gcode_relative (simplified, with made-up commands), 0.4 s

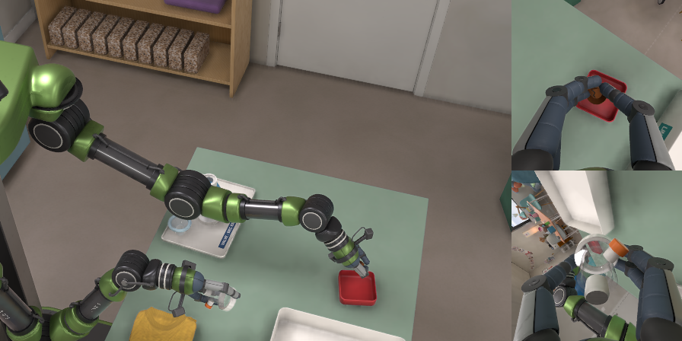R 602 -34 1018, 77 27 -58, -64 21 -74, 48, tips 0 -34 145, 12 33 147, -12 30 146. L 910 207 949, 46 37 -81, 54 -84 -7, 4, tips 0 12 145, 12 -2 144, -12 -16 146. Base. Camera 842 -937 2414, -14 68 -72, 97 25 5

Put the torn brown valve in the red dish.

T1 G91 G1 X0.4 Y-0.2 Z-17.3 A0.0 B0.0 C0.0 S33.2
T2 G91 G1 X0.7 Y-0.2 Z-17.8 A0.0 B0.0 C0.0 S0.0
